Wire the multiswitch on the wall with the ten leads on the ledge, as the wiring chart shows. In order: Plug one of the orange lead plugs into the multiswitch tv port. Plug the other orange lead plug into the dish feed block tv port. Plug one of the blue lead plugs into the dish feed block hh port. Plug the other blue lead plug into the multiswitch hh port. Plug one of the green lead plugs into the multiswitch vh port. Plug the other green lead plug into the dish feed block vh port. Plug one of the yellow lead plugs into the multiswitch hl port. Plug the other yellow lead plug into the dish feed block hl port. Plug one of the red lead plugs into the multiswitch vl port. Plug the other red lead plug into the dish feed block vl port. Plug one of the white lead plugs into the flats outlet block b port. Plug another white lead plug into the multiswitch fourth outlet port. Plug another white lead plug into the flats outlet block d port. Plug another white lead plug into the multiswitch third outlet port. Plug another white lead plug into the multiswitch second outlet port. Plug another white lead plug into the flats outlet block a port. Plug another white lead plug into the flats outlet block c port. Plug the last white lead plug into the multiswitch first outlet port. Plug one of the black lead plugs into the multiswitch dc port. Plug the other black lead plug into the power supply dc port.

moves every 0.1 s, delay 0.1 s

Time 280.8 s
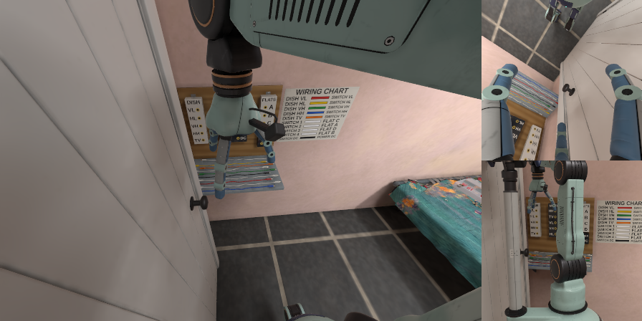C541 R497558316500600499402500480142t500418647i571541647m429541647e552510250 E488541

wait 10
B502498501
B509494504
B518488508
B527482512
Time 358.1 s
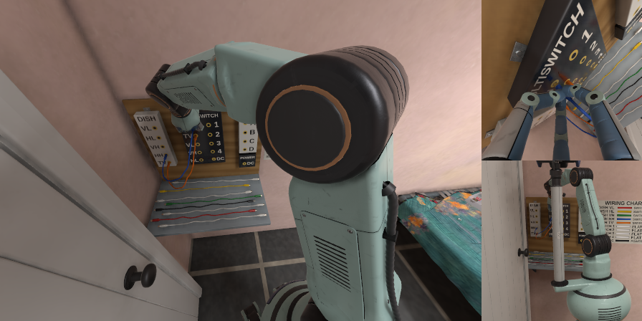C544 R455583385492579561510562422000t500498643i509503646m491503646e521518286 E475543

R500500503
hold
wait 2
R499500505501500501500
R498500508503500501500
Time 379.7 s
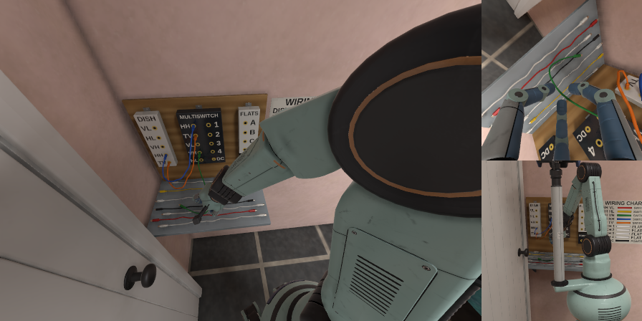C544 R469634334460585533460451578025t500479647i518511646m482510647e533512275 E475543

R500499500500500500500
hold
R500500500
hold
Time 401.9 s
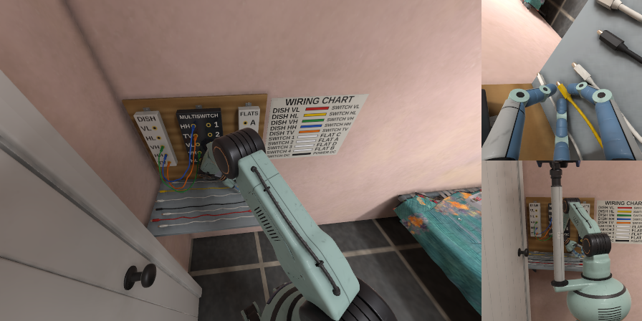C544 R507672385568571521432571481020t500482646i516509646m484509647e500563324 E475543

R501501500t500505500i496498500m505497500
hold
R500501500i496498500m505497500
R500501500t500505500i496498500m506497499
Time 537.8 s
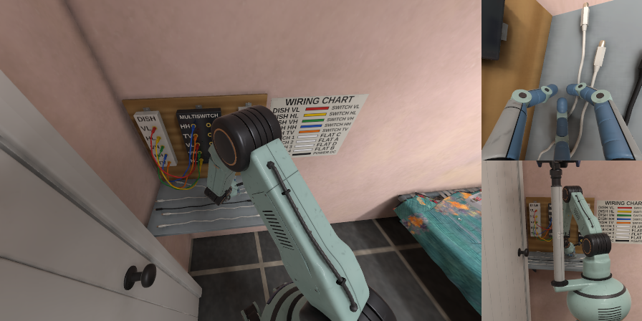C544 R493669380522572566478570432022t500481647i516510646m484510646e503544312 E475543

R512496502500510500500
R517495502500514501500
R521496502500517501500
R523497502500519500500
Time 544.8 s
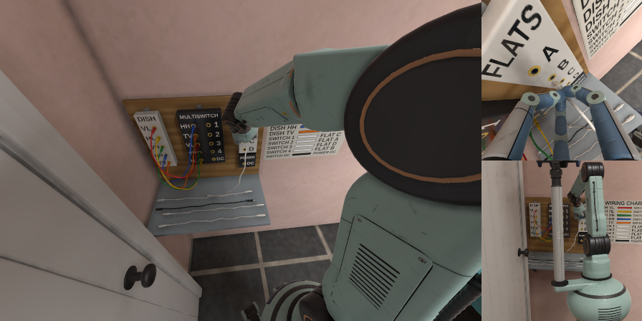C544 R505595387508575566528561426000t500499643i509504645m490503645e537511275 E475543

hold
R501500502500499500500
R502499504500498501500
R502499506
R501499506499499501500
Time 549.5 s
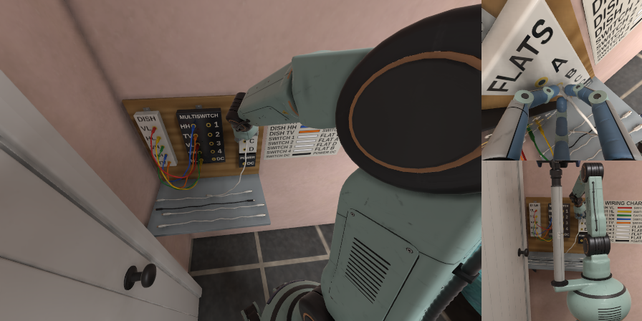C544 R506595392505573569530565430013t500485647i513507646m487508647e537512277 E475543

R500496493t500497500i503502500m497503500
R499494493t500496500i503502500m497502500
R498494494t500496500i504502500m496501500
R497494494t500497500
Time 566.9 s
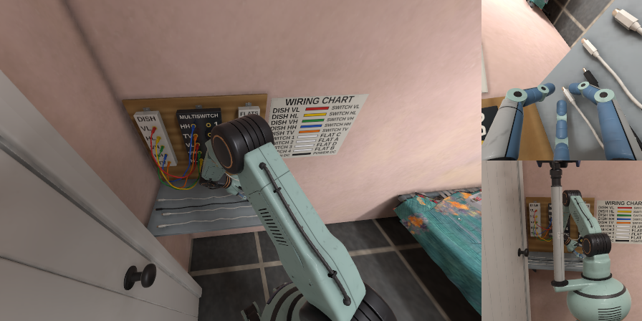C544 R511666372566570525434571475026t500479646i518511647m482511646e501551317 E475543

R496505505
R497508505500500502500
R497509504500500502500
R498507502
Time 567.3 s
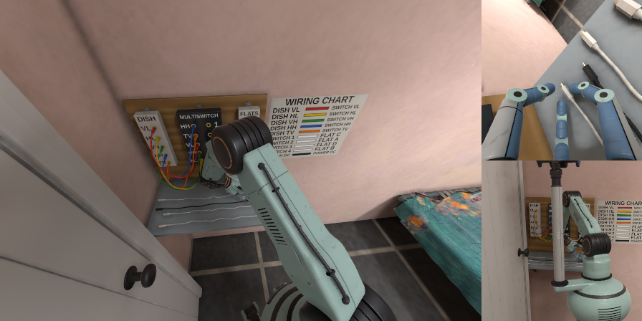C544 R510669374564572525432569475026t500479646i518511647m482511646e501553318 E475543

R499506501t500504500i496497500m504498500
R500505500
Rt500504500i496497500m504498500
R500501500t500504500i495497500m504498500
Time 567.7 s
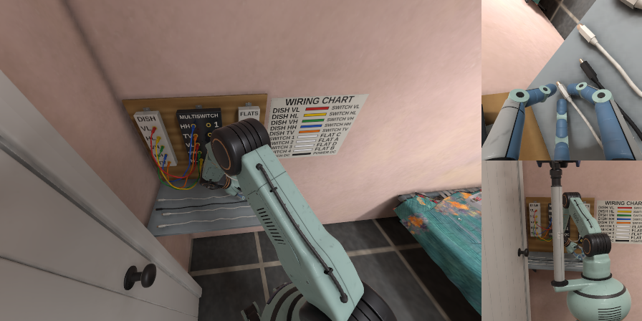C544 R509671374564573525432569476019t500483646i515509647m485509646e501554319 E475543

R500501500t500504500m504498500
Rt500504500i495497500m504498500
Rt500504500i495497500m504497500
Rt500504501i499500500m500500499
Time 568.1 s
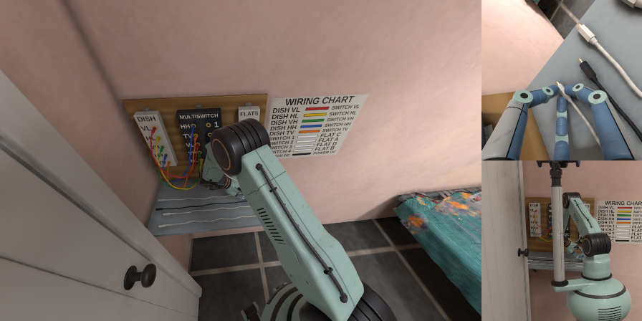C544 R509672374564573525432569475010t500487646i511506648m488507647e501554319 E475543

Rt500504500m500501499
Rt500505500m499501500
Rt500506499
Rt500502500i498499499
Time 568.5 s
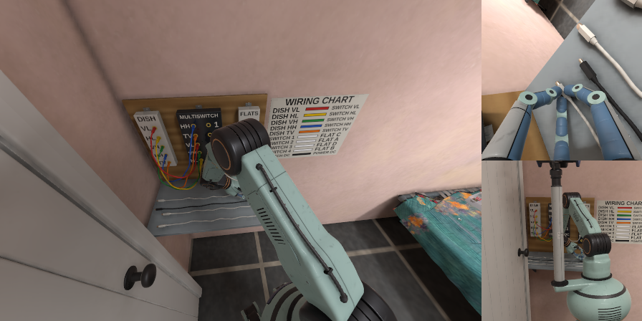C544 R509671374564573525432569475007t500493646i511506647m487507647e501554319 E475543

Rt500507496i487493493m511494494
Rt500501501i495497500m505498500
Rt500501500i498499499m502499499
Rt500501499i497498498m503499499
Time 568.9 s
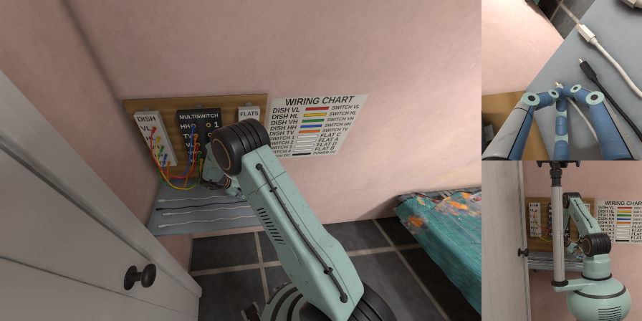C544 R509671374564573525432569475002t500495647i509505647m489505647e501554319 E475543

Rt500502498
Rt500504498i494497497m505498498
Rt500504499i495497498
R499499500t500499500i498499499m502500499
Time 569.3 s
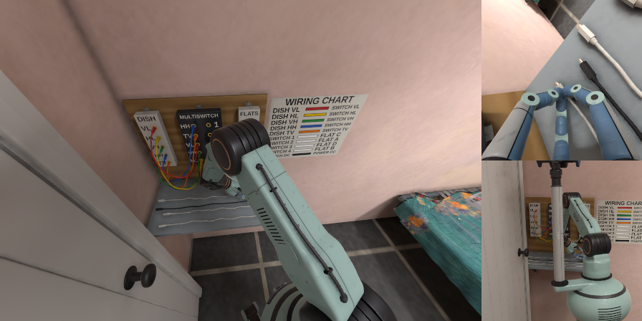C544 R509671374564573525432569475001t500495646i509505647m490505646e501554319 E475543

R499498500t500492501i503502500m498502500
Rt500487500i506504499m495504500
R500498500i507504500m494504501
Rt500493500i505503500
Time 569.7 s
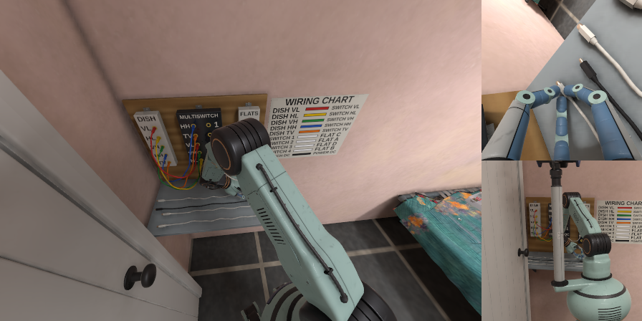C544 R509671374564573525432569475015t500485646i513507646m486508646e501554319 E475543

hold
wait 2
R501501500
R502502500
R502502500
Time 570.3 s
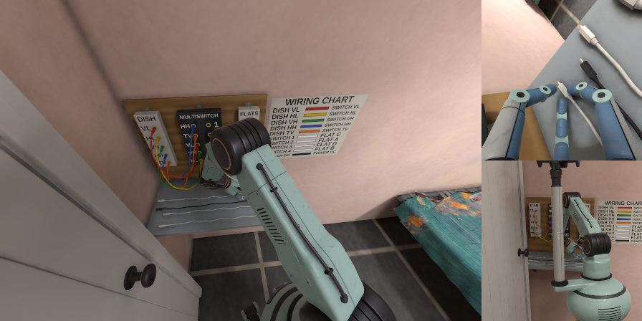C544 R509671374564573525432569475021t500482647i516509646m484509647e501554319 E475543

R501502500
hold
R500501500
hold
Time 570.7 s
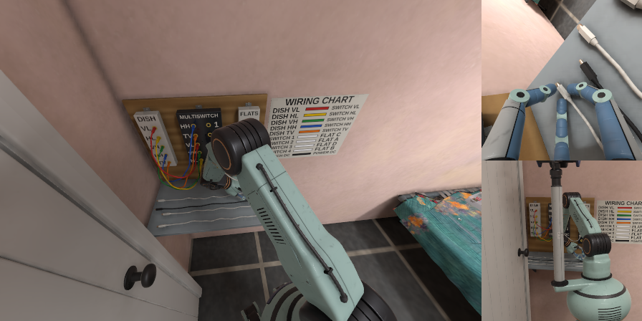C544 R510672374564573525432569475021t500482647i516509646m484509647e501554319 E475543

hold
R500501500t500505500i496498500m505497500
hold
R499501500t500505500m505497500
Rt500505500i496498500m506497499
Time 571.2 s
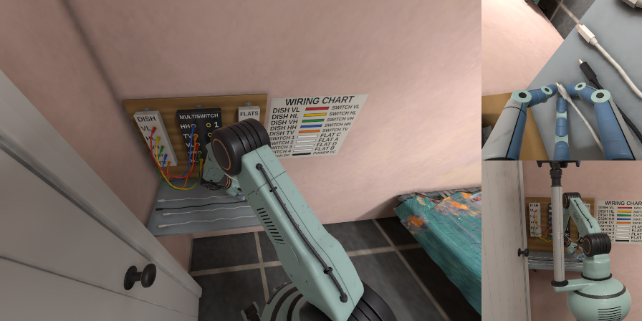C544 R510672374564573525432569475013t500486647i513507646m487507647e501555319 E475543

R500500500t500505500i498499500m506497499
Rt500505500i500501500m501500499
Rt500505500
Rt500505500
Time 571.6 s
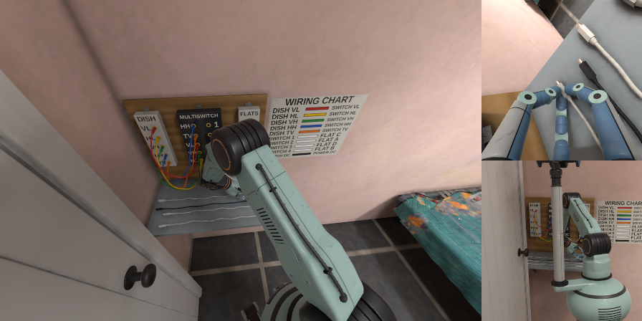C544 R510672374564573525432569475007t500492647i513507647m490505647e501555319 E475543

Rt500506496i489494494m512494494
Rt500514490i478488486m523488486
Rt500509493i484491491m517491490
Ri485493492m516492491
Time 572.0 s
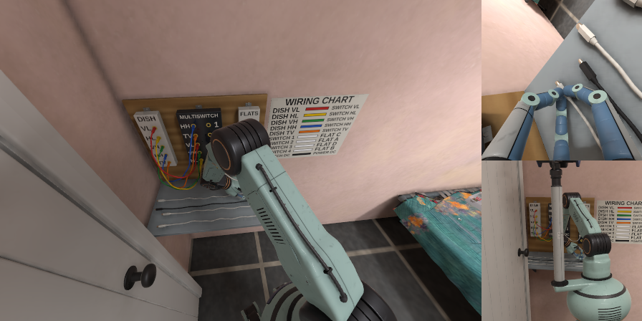C544 R510672374564573525432569475000t500496644i510504645m492503646e501555319 E475543

Rt500509495i484493491m517491490
Rt500510494i483492490m518491489
Rt500508495i487494492m515493491
R500499500t500503499i495498498m505498498
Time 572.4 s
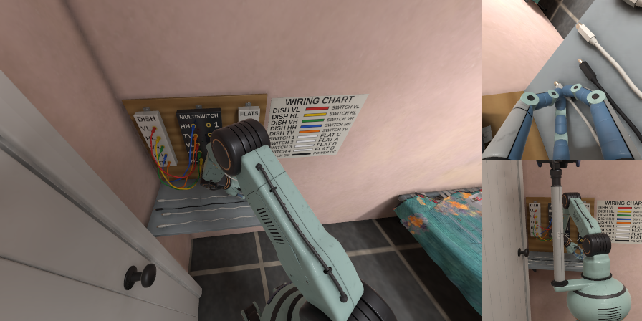C544 R510672374564573525432569475000t500496645i510503645m491503646e501555319 E475543

R500498500t500499500i501501500m499501500
R500497500t500497500i503502500m497502500
R500497500t500492500i506504500m495503500
R500495499t500490500i504504500m495504500
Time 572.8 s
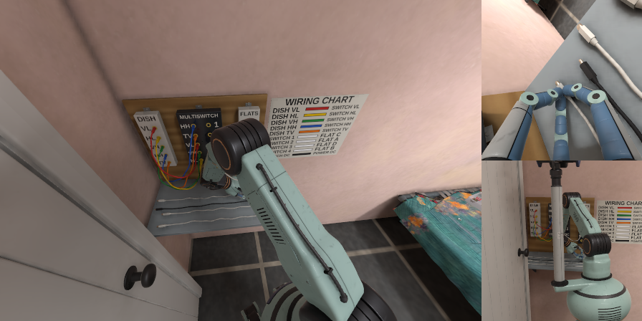C544 R510671374564573525432569475004t500493645i511505646m489504646e501554319 E475543

R501493498t500491501i503503501m496504500
R501491496t500494501i501502501
R501490494i501501501
R501493496
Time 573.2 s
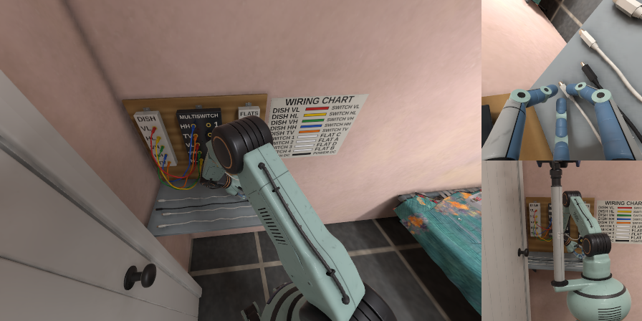C544 R510668373564573525432569475018t500483646i515508646m485508646e502550317 E475543

hold
Ri500501500
hold
hold
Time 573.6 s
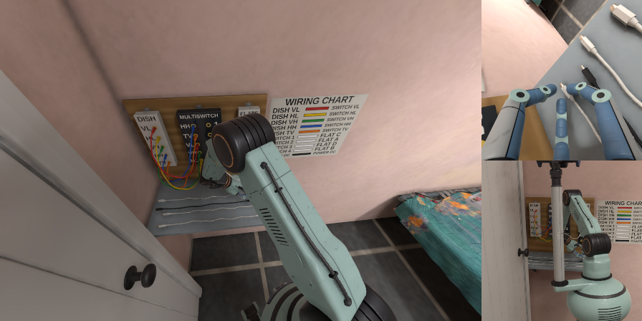C544 R510667372564573525432569475019t500482646i515509647m485508646e502550317 E475543

R500503502499502498500
R499507505499503497500
R499510505
R500510504500501499500
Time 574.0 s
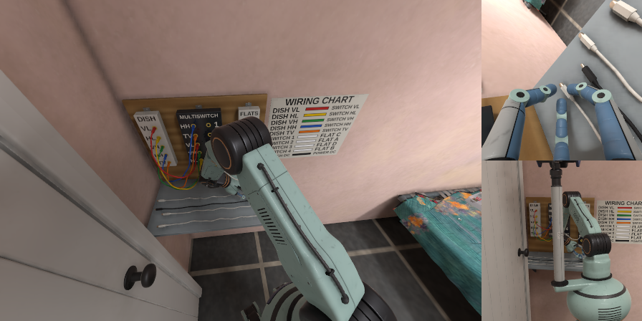C544 R510669374566571523433570477019t500482646i515509647m485508646e501554319 E475543

R501508502500501499500
R500506501t500504500i496497500m503498500
R500504500
R500502500t500504501i496497500m503498501
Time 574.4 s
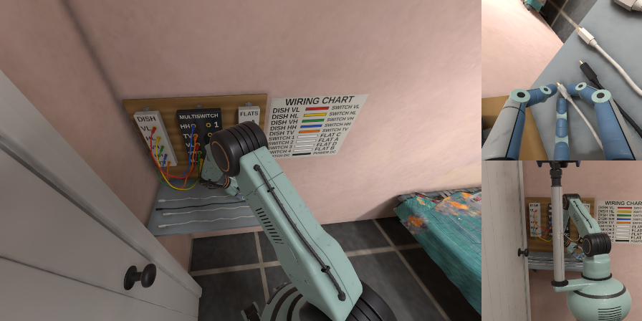C544 R510672374567571522433571477015t500485646i513508647m486507646e500557320 E475543

R500501500t500504501i495497500m504498501
Rt500505500i495497500m502500500
Rt500506500i499500500m500501500
Rt500506499i500501499
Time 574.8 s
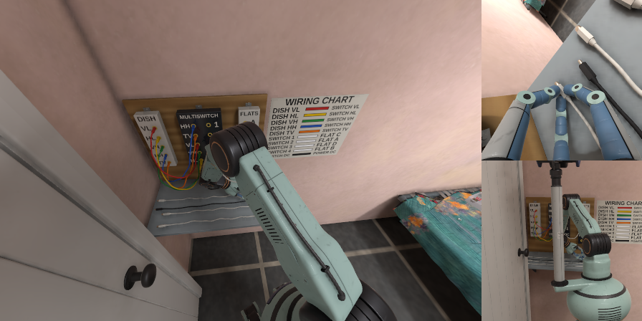C544 R510672374567571522433571477008t500490647i511505648m487506647e500557320 E475543

Rt500505500
Rt500503498i492496496m507497497
Rt500511492i479489488m519490489
Rt500507495i485492493m514493493
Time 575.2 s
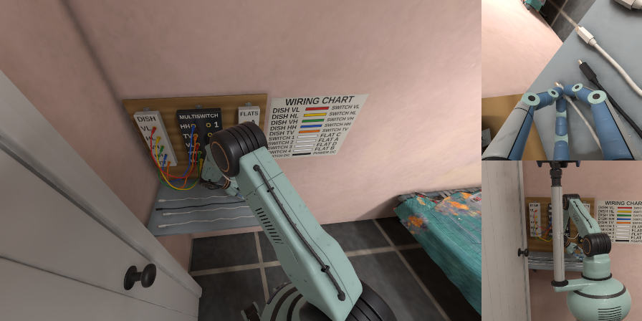C544 R510672374567571522433571477001t500495645i509504646m490504646e500557320 E475543

Ri487494494m511496494
Ri486494493m512496494
Rt500507496i485493492m513495493
Rt500508495i484493491m514494492
Rt500509495i483492490m515494491
Rt500510494i482492489m516493490
Rt500511494i482491488m517493490
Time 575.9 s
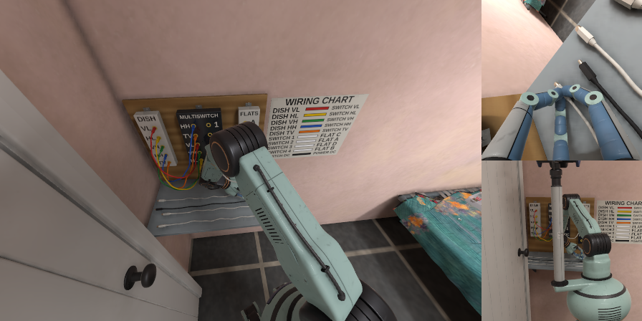C544 R510672374567571522433571477000t500495645i508503646m490503646e500557320 E475543

R500498500t500511493i481491487m518492489
Rt500512493i480490486m519492488
R500498500t500513492i479490485m520491487
Ri478489484m521491486
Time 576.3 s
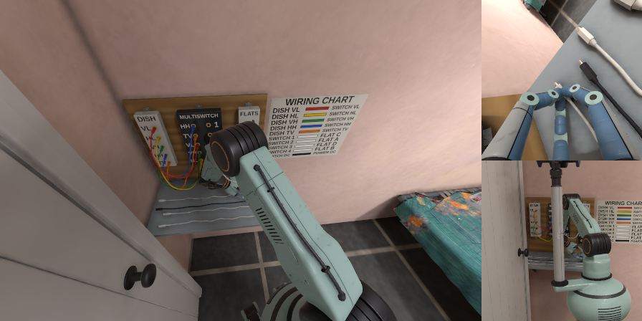C544 R510672374567571522433571477000t500496645i508503646m490503646e500557320 E475543

Rt500514491i477489483m522491485
Rt500515490i476488482m523490484
Ri475488481m524490483
R500497500t500516489i474487480m524489482
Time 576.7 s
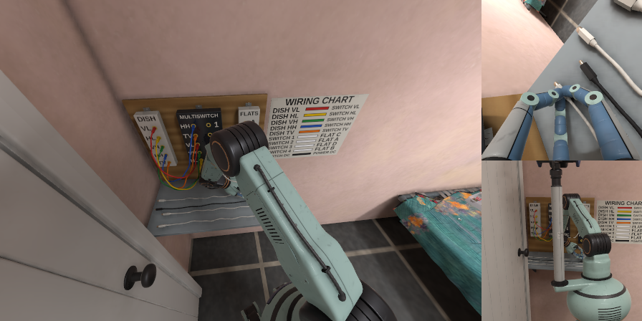C544 R510671374567571522433571477000t500496644i508503646m490502645e500556320 E475543

R500493499t500517489i473487479m525489481
R501488495501498499500t500517488i472486478m526488480
R502485488503496499500t500518487i472486477m527488479
R504486477504492500500i471485476m528487478
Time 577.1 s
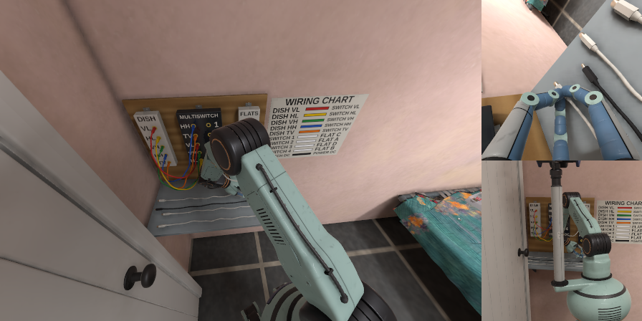C544 R511667372567570526434572477000t500496644i508503646m490502645e501552317 E475543

R509489468505488500500t500519486i470485475
R519492472504487503500i469484474m529487476
R528493484502488506500t500520486i469484473m530486475
R534489501501490507500t500521485i468484472m531486474
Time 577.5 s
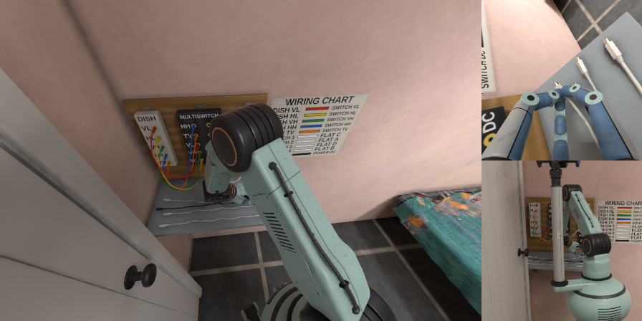C544 R518662362558570542436571469000t500497644i508503646m490502645e506539309 E475543

R534484516501493507500i467483471m531485473
R532479527502496506500t500522484i467483470m532485472
R529475533503497505500t500522483i466482468m533484471
R526473536504498504500t500523483m534484470
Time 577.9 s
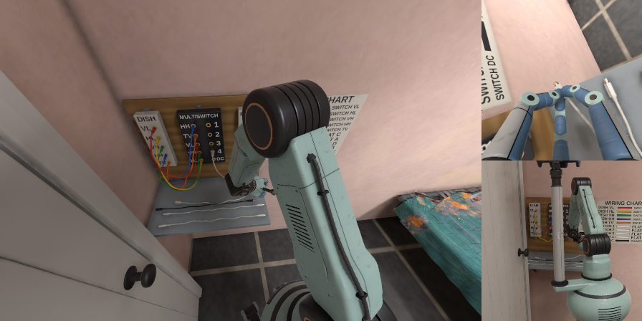C544 R532654372547574548432565466000t500497644i508503646m490502645e521530307 E475543

R523472537504499503500t500524482i465482466m534484469
R523471537504499503500
R523470538505498503500
R523469535505497503500
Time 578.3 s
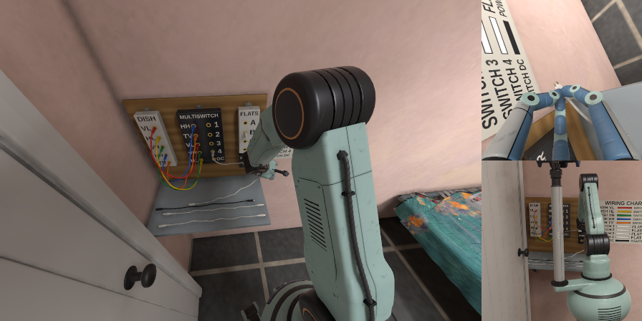C544 R542641389542573554430564468000t500497644i508503646m490502645e530526305 E475543

R522468531504496504500
R517468524503493506500
R510472517502490508500
R500478508501487508500
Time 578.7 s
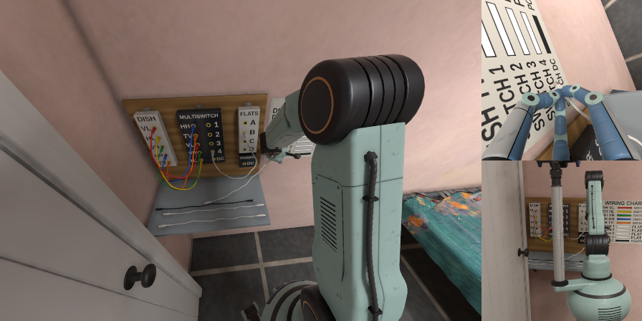C544 R549628400529574561428559463000t500497644i508503646m490502645e538521300 E475543

R492484501500485508500
R487489496501484509500
R485493493501484509500t500523482
R484496489501483508500
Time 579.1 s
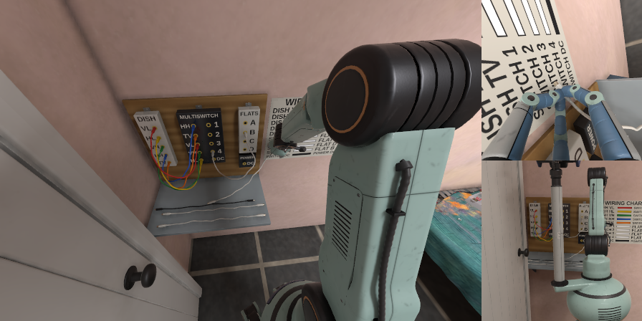C544 R543623400505575566431550448000t500497644i508503646m490502645e541517293 E475543

R483498488502483508500
R482499487503483508500
R481500486504484508500
R479500486504484508500
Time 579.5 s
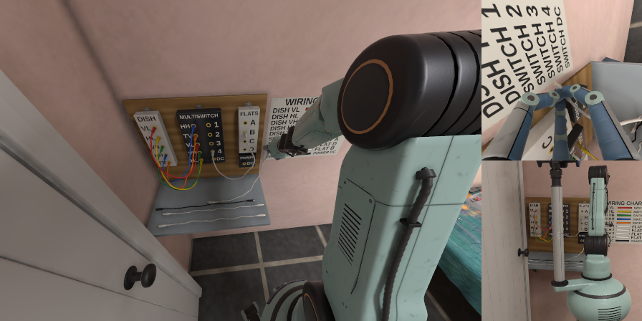C544 R535622394480571567441546434000t500497643i508503646m490502645e543516290 E475543

R478501486505484508500
R476501486505484508500
R474500487505484508500
R471499489506484508500
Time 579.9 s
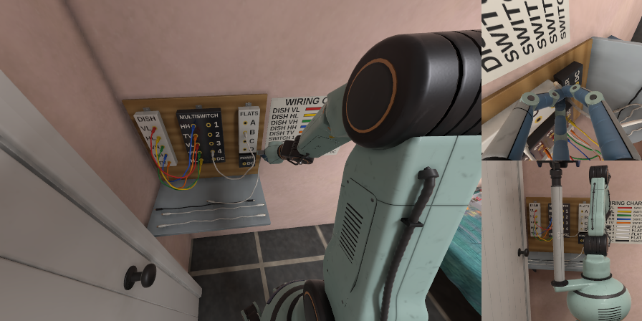C544 R523621388456562565453546425000t500497643i508503646m490502645e544516291 E475543

R469499492506485508500
R471498497505487507500
R478497501504490505500
R487499503502494503500
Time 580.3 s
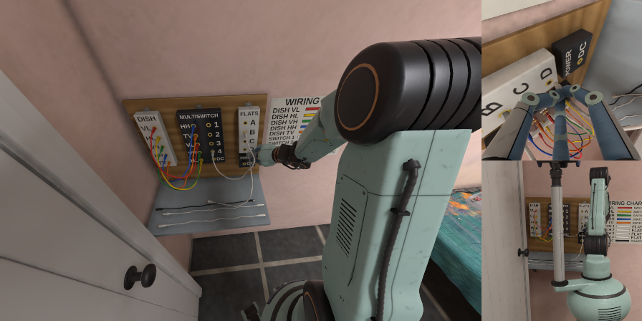C544 R511620386439552560463548421000t500497643i508503646m490502645e544518295 E475543

R495500504t500521484i467483470m532485472
R498500504501499501500t500516489i472486478m526488480
Ri473486479m526488481
R500500500
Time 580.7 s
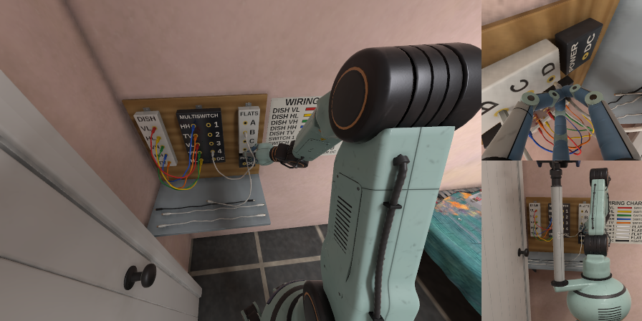C544 R509620388437550559464549420000t500497644i508503646m490502645e544519297 E475543

hold
R500500500
R500500503t500497502i496500499m503501500
R500500506500500501500t500505497i486494492m513495493
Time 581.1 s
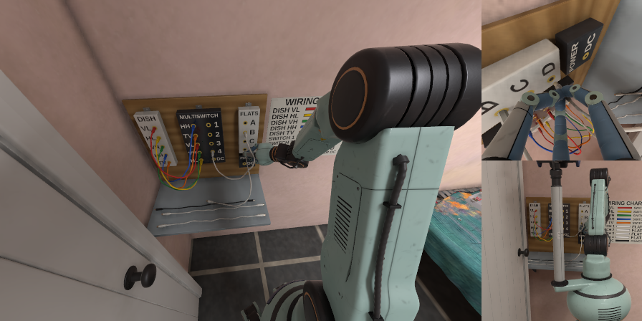C544 R509619388437550559464549420000t500496644i508503646m490503646e544519297 E475543

R500500506t500513491i477488483m523490484
R500500506t500501502i499501500m500502501
R500499505t500504498i488495494m511496495
R500500504t500513492i477489484m522490485
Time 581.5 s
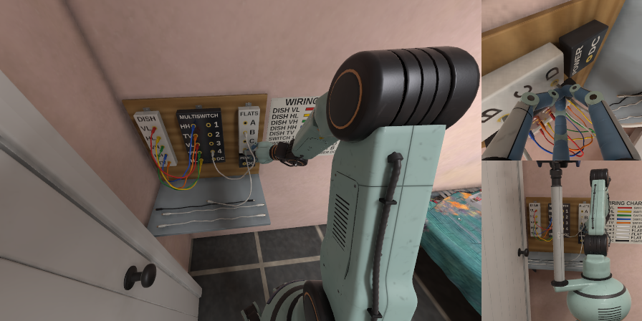C544 R509619391436550559464548420001t500496646i509504647m490504647e544520299 E475543

R500500503t500518486i471485477m528486478
Rt500520485i469483473m530484474
Rt500522483i465481467m534482469
Rt500522483i464480465m535482467
